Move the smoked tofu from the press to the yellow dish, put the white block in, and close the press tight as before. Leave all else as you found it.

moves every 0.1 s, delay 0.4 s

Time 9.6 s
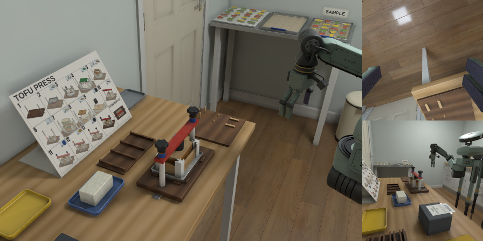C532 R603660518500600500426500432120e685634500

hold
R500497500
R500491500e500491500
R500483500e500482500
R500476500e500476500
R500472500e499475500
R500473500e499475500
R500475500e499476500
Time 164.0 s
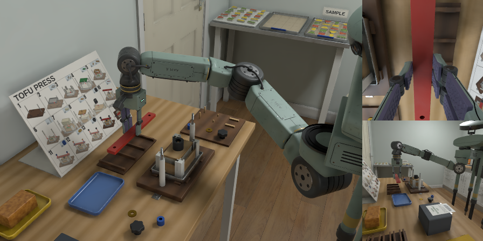C532 R466669503499600501411499545029e555624503

R543476479
R539483481
R529495486
R520505490
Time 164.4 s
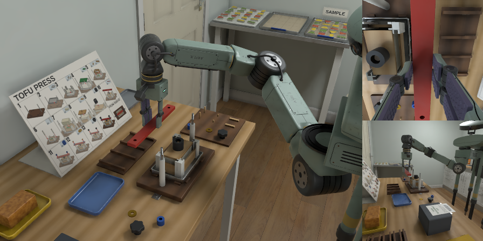C532 R484656494499600501411499545029e572616506

R510511495
R504511498
R500508500
R500506500
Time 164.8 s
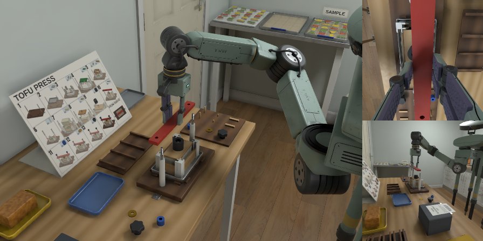C532 R499649487499600501411499545029e584613507

R500503500
hold
hold
R500505500
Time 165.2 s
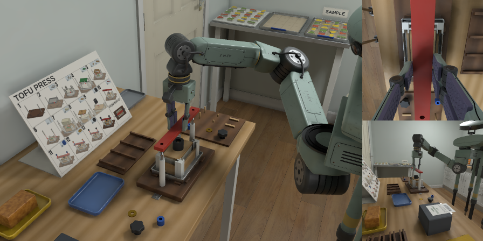C532 R502653485500600500411500545029e587615508

R500511500
R500512500
R500509499
R500506500
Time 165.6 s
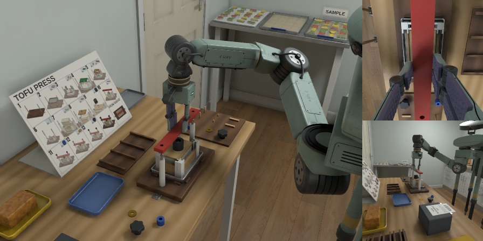C532 R502655485500600500411500545029e587615508

R500505500
hold
hold
R500499500
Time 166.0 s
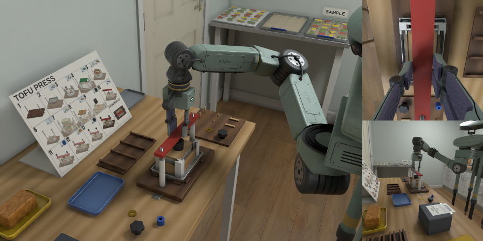C532 R502659485500600500411500545029e587617509

hold
R500500500
R500505500
R500510500
R500509500
R500505500500500500512
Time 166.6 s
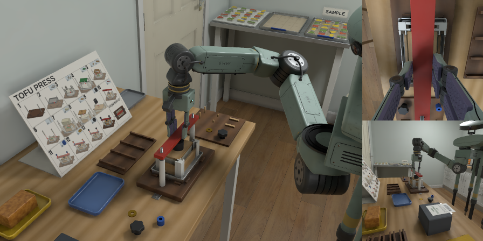C532 R502660485500600500411500545029e587618509

R500502500
hold
hold
hold
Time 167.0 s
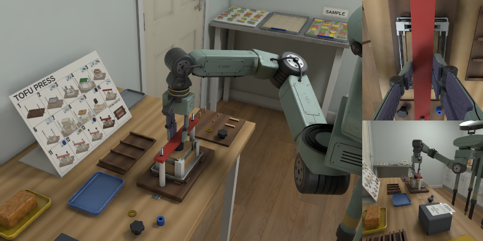C532 R502664485500600500411500545029e587619510

hold
R500491500
R500482500
R500476500
R501476500
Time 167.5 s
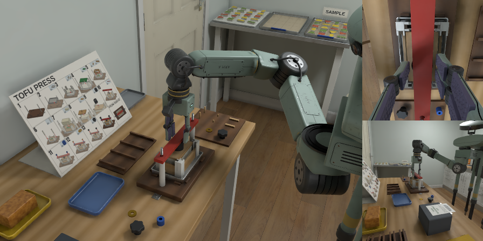C532 R502664485500600500411500545042e587620510

R501478505
R502481512500499500494
R505485526500497500500
R508489538500496500500e511501501
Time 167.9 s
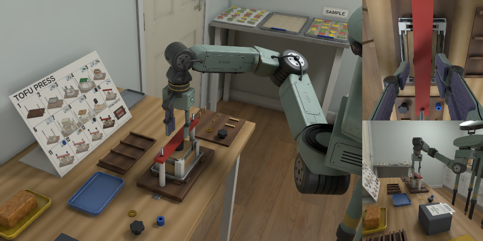C532 R502658485500600500411500545042e587617509

R510494548500496500500e513503502
R510498552501495500500
R510503553501495500500
R510508552501495499500
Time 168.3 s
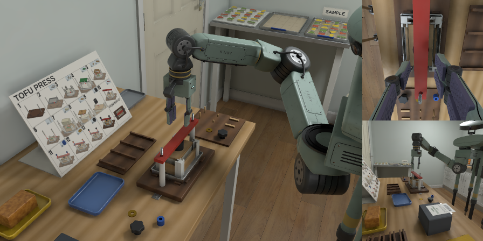C532 R503650490499600500410500543036e588615508

R510514551500495500500
R510520550500495500500
R509527546501495500500e508504501
R508533540501495500500e507504501
